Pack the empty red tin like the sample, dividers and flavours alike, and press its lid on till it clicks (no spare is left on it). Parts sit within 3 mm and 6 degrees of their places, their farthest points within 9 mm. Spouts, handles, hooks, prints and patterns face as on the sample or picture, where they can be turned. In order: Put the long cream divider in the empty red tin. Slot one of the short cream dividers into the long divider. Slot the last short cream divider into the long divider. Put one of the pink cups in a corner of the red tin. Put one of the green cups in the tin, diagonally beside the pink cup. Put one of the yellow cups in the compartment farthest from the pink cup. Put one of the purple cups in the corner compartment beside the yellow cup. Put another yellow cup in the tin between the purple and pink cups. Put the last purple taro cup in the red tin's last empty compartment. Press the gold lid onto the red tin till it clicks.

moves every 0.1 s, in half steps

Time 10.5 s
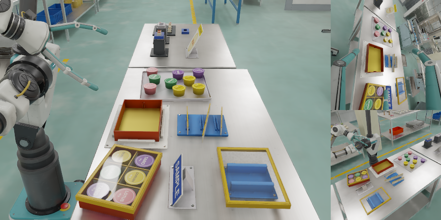C529 R445578461563560549577460450175t500404700i583548700m417548700e391595363

R498498502
B500504500
B499514500
B499529500
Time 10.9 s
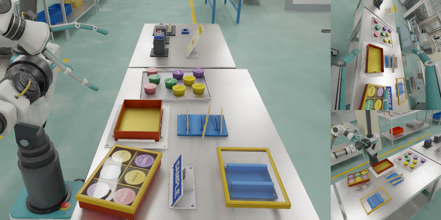C529 R445578462563560550577461450175t500404700i583548700m417548700e391595365

B499543499
R497494521 B498554499
B497561499
B497564500
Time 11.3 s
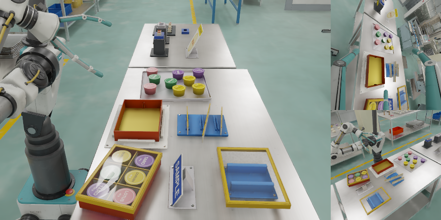C529 R444578487563561549577460450175t500404700i583548700m417548700e388592386

B498563500
B498558500
B498549499
B499538499
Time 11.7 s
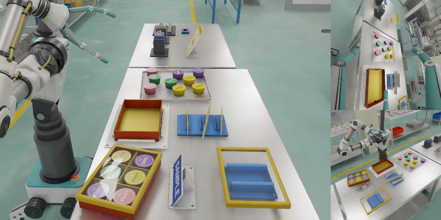C529 R444577512563561549577460450175t500404700i583548700m417548700e390595411

B499525500
B500512500
hold
hold
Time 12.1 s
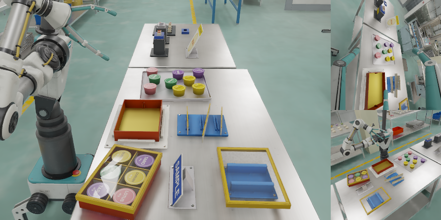C529 R444577516563560549577460450175t500404700i583548700m417548700e391597417

hold
hold
hold
R507500505t500502500i498499500m502499500 B500500500
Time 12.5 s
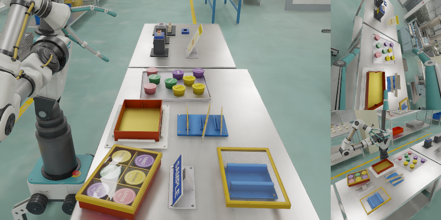C529 R444578514563560549577460450175t500404700i583548700m417548700e390596417

R518504497500498502500t500508500i493496500m507496500
R536508484503494506500t500512500i490494500m510494500
R553512477504488510500t500511500i490495500m510495500
R572516470504480513500t500511500i491495500m509495500
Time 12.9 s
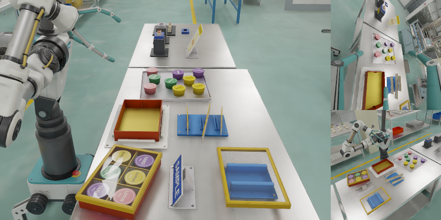C529 R450580512558562553581464453152t500417700i571541700m429541700e394600417

R589522463505474519500t500511500i491495500m509495500
R602526457506468523500t500511500i491494500m509494500
R610528454506466525500t500511500i491494500m509494500
R606528456504468526500t500511500i491494500m509494500
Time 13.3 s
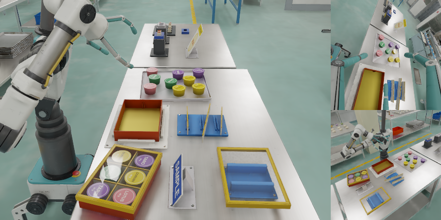C529 R466585504537567565592478469124t500432700i560534700m440534700e396603417

R600526457502470524500t500511500i490495500m510495500
R592522458501474520500t500511500i490495500m510495500
R589520463501476518500t500511500i490495500m510495500
R588520467501478516500t500511500i490494500m510494500
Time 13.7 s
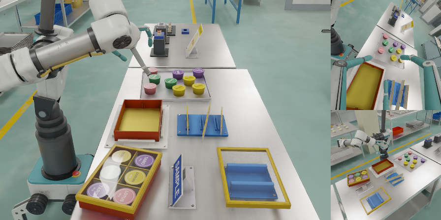C529 R481589497517569570598492484095t500447700i547527700m453527700e387574420

R584520470500480514500t500512500i490494500m510494500
R581520473500484510500t500512500i490494500m510494500
R576520471499486508500t500512500i490494500m510494500e593478523
R580522469499490506500t500512500i490494500m510494500e601518512
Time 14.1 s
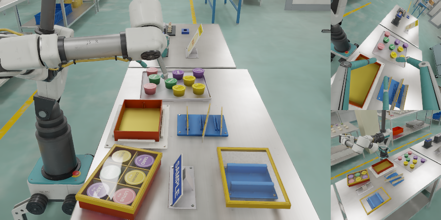C529 R492593493506570571600498494069t500461700i536521700m464521700e401559427

R583524464t500512500i489494500m511494500e602554502
R587526461t500513500i489494500m511494500e602568502
R585526462t500513500i489494500m511494500e594572505
R579524465t500511500i489493500m511493500e593570511
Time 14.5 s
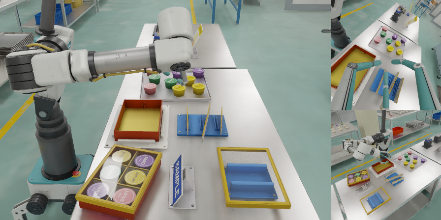C529 R509598485502570571600500497033t500480700i521512700m479512700e418568427

R565518473i495497500m505497500e575560512
R544512483i495497500m505497500e559546513
R523506492t500505498i494497498m506497498e534530507
Rt500500499i497498500m503498500
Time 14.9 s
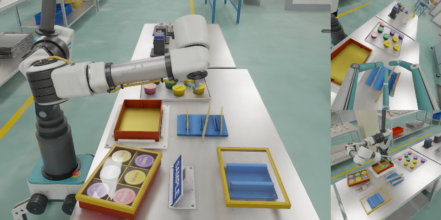C529 R516600481502570571600500496020t500485699i514508699m486508699e428576429

Rt500499500
hold
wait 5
R495494505
hold
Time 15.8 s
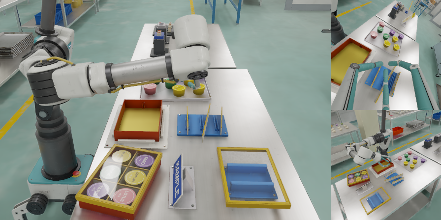C529 R517600481503570571600500496019t500484699i514508700m486508700e428577429

hold
hold
hold
R504504501498502500500
R514512502498504500500
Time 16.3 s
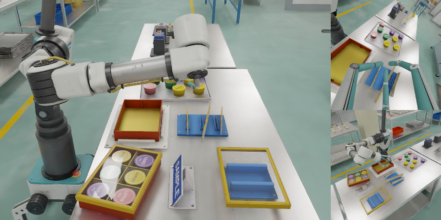C529 R517600482503571571600500496019t500484699i514508700m486508700e428577429

R532528499498508500500
R546544496500514500500
R562562492500522500500
R567576491500526500500e523532504
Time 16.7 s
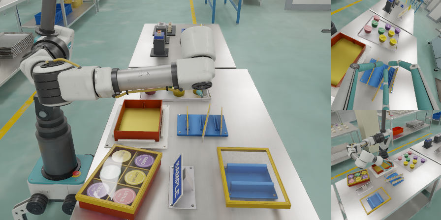C529 R524607481507571570599501489019t500484699i514508700m486508700e431578430

R562582492500522498500e521536503
R548580494500516498500e514540502
R526566498500510498500e510534498
R510546500e506530497
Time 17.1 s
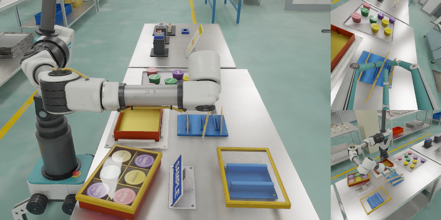C529 R534622479515571569598500478019t500484699i514508700m486508700e433584430

R498522502
hold
hold
R498498502
hold
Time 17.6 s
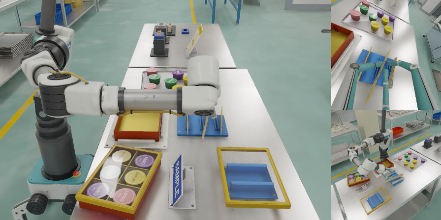C529 R534624479516571569597500477019t500484699i514508700m486508700e433586430

R498498502
hold
hold
R498508502
R500522502e506526501
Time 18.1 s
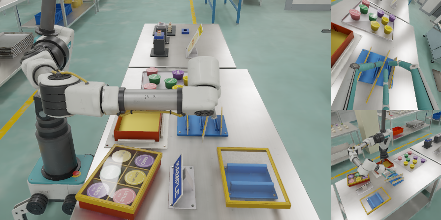C529 R535625479516571569597500477019t500484699i514508700m486508700e433586430

R502544502e512546500
R502554502e512554500
R500546502
R498526502500502500500
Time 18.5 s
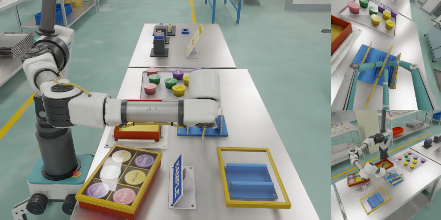C529 R535634479516571569597500477019t500484699i514508700m486508700e434593429

hold
hold
hold
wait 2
R497498505496500501500
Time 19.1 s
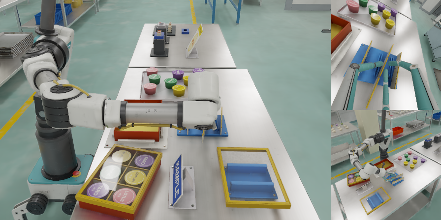C529 R535634479516571569597500477019t500484699i514508700m486508700e433593429

R499500504492500501500
R499502506486498502500e514482510
R499502506482498503500
R499502506484498503500
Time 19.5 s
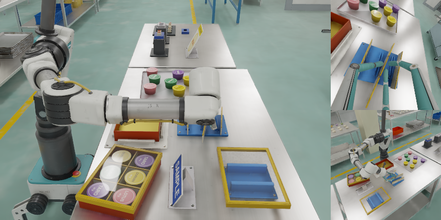C529 R535635479515575564597500477019t500484699i514508700m486508700e434591430

R499502504488500502500e511484508
R496504503
R494504503496500501500e505486503
hold
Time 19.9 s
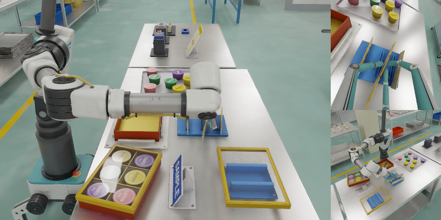C529 R535637479514579560597500477019t500484699i514508700m486508700e435588430

hold
hold
hold
hold
Rt500505500i495497500m505497500
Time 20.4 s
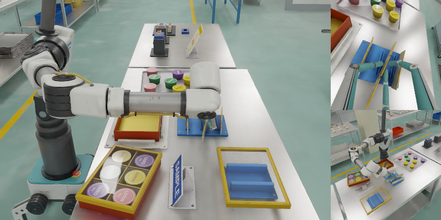C529 R535637479514579560597500478019t500484699i514508700m486508700e435587430

hold
Rt500505500i495497500m505497500
Rt500505500i495497500m505497500
Rt500505500i495497500m505497500
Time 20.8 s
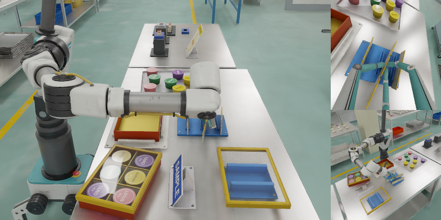C529 R535637479514579560597500478005t500490700i507504700m493504700e435587430

Rt500499500i494497500m505497500
Rt500505498i493496497m506496497
Rt500513494i485491492m515491492
Rt500521491i477486486m524486486
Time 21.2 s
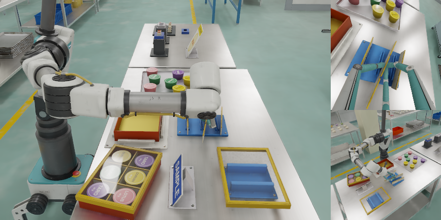C529 R535637479514579560597500478000t500492699i504503699m495503699e435587430

Rt500520491i476486486m525486486
hold
Rt500519493
hold
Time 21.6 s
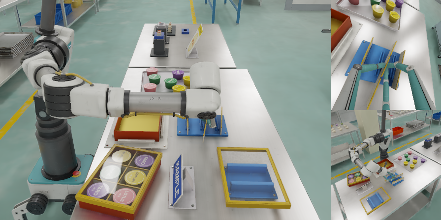C529 R535637479514579560597500478000t500493698i503503699m496503699e435587430

hold
R496486503
R496472503
R496448503e510472509
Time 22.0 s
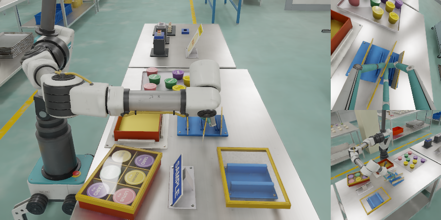C529 R535635479514579560597500478000t500493698i503503699m496503699e435586430

R494428503e510464511
R478420504500498500500e499466504
R456426505500494500500e479482493
R420450507500490500500e455496475
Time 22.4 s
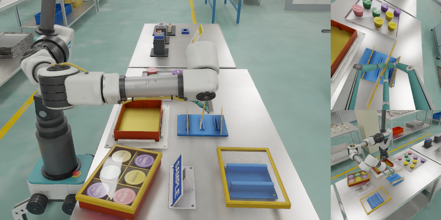C529 R531623479513579560598500479000t500493698i503503699m496503699e433581431

R392470510500488500500e429512461
R370486513500486500500e410526456
R361492515500486500500
R361496515500486502500
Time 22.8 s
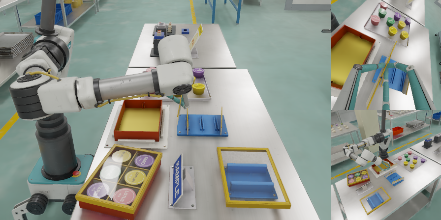C529 R509620481509579561599499487000t500493698i503503699m496503699e419584423

R361496515500486502500
R365496514500486502500
R370498513500486502500
R390508512500488502500
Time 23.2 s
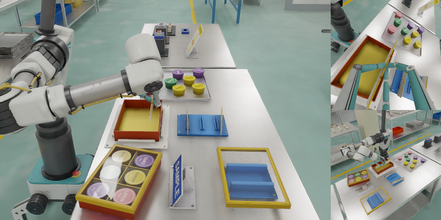C529 R489620483505579561600499493000t500493698i503503699m496503699e403590418

R414518510
R448526506
R474528504
R492520503
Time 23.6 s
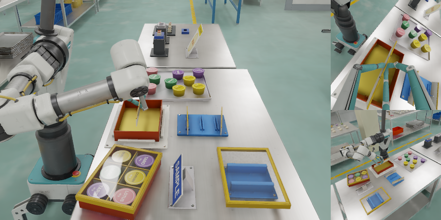C529 R478624484503579561600500496000t500493698i503503699m496503699e394596417

R498510502
hold
hold
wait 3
R496504503501502496500
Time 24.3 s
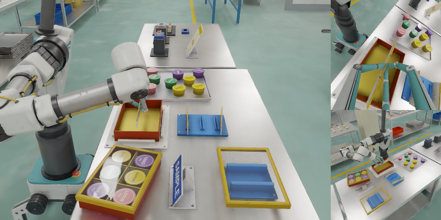C529 R478626484502579561600500496000t500493698i503503699m496503699e394596417

R494512503505502491500
R494514503
R496510501
R498504500
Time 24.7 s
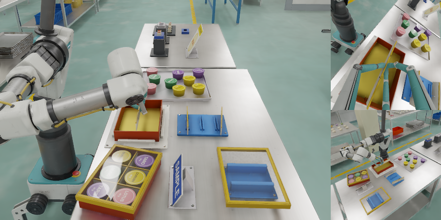C529 R478628485506577563600497495000t500493698i503503699m496503699e391599417

R498502498
R497500496
hold
R498500500498500498500
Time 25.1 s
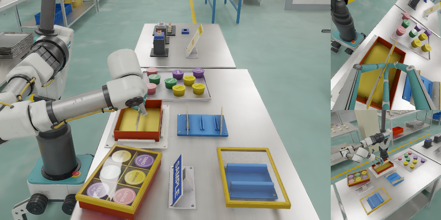C529 R478629484505577563600497495000t500493698i503503699m496503699e391599417

R498500502496500499500
R497502505494500499500
R497502507
R497506507
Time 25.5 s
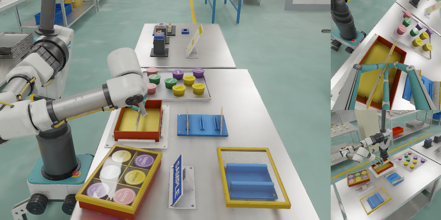C529 R477629484506579561600496496000t500493698i503503699m496503699e391599417

R499508504
R498512502
R498512500
R498508500
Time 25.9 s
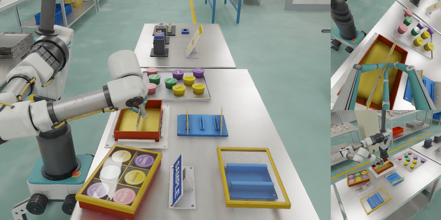C529 R477632484506579561600496496000t500493698i503503699m496503699e391599417

hold
hold
hold
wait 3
R498504502498502500500
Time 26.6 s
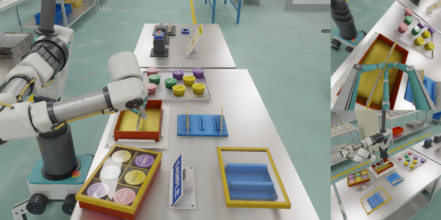C529 R478632484506579561600496496000t500493698i503503699m496503699e390600417

R497510505
R497516505
R496516503
R498516502
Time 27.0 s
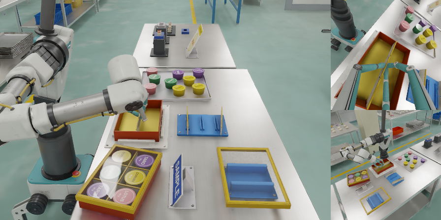C529 R477635484506580560600496495000t500493698i503503699m496503699e390600417

R498514502
R498510502
R498506502t500514495i482489491m518489491
Rt500505498i494496497m506496497
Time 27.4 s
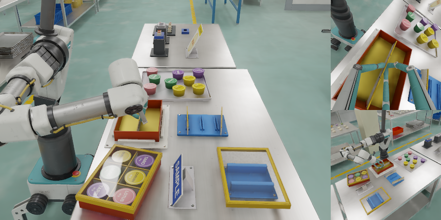C529 R478637484506580560600496495000t500493698i503503699m496503699e389601417

R498500502t500499500i501500500m499500500
Rt500499500i501501500m499501500
Rt500499500i501501500m499501500
Rt500498500i502501500m498501500
